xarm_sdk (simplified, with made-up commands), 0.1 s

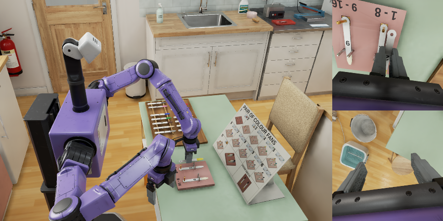R 383 -316 1052, 0 0 -100, 68 74 0, 94. L 521 47 866, -1 0 -100, -15 99 0, 13. Base. Camera 372 -1056 1910, 3 83 -56, 100 -3 1
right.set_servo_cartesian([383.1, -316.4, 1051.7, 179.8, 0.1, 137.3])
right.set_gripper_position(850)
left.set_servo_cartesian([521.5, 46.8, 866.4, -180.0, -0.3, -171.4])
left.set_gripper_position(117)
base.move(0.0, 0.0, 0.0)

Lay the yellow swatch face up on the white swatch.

right.set_servo_cartesian([383.0, -316.6, 1051.9, 179.8, 0.1, 137.3])
left.set_servo_cartesian([522.5, 39.7, 866.3, -180.0, -0.3, -171.4])
left.set_gripper_position(1)
base.move(0.1, 0.0, 0.0)
